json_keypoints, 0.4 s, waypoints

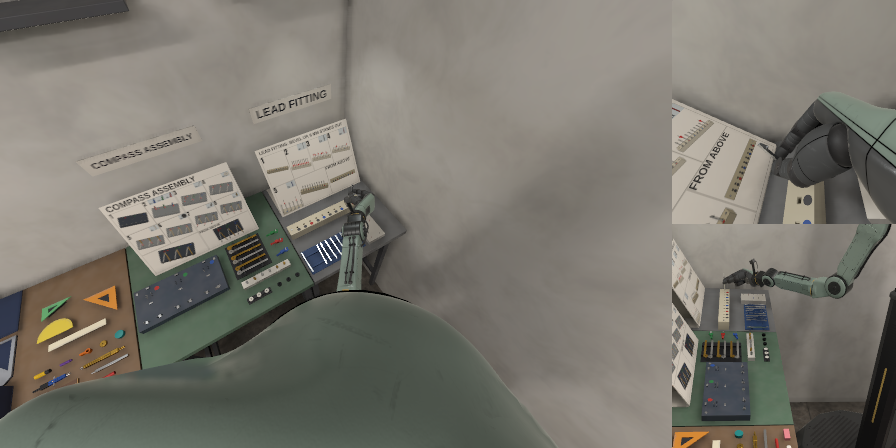R 782 117 903, 69 61 -39, 64 -77 -9, 0, tips 19 47 149, 22 68 150, 8 53 79, -14 50 71. Base. Head 14 56. Camera 99 18 1689, 54 14 -83, 25 -97 0
{"arm": {"points": [699.3, 43.0, 949.9, 775.3, 124.5, 904.1, 788.0, 109.1, 902.3], "thumb": [19.3, 47.3, 148.7], "index": [22.1, 67.6, 150.5], "middle": [8.2, 53.2, 79.4], "ring": [-13.6, 50.5, 70.6]}, "base": [0.0, 0.0, 0.000], "head": [0.250, 0.980]}

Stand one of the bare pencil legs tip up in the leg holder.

{"arm": {"points": [702.7, 40.8, 944.9, 778.7, 122.1, 899.0, 791.4, 106.8, 897.2], "thumb": [20.0, 51.6, 147.6], "index": [22.7, 63.2, 149.2], "middle": [8.2, 52.6, 80.0], "ring": [-13.6, 50.9, 70.1]}, "base": [0.3, 0.0, 0.000]}
